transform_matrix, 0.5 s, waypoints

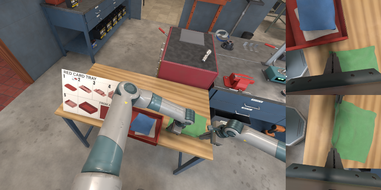R 616 -169 821, 14 20 -97, 99 0 14, 3. L 608 49 819, 15 15 -98, 99 -7 14, 2. Base. Camera 167 178 1650, 62 12 -78, 29 -95 8
right matrix: -0.033 0.989 0.141 0.616 0.979 0.004 0.202 -0.169 0.199 0.144 -0.969 0.821; gripper: 0.003
left matrix: 0.049 0.988 0.148 0.608 0.986 -0.072 0.153 0.049 0.162 0.139 -0.977 0.819; gripper: 0.002
base: 0.000 0.000 0.000

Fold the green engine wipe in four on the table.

right matrix: -0.009 0.999 0.044 0.612 0.981 0.000 0.194 -0.168 0.194 0.045 -0.980 0.816; gripper: 0.021
left matrix: 0.046 0.998 0.051 0.606 0.987 -0.054 0.152 0.049 0.155 0.044 -0.987 0.814; gripper: 0.022
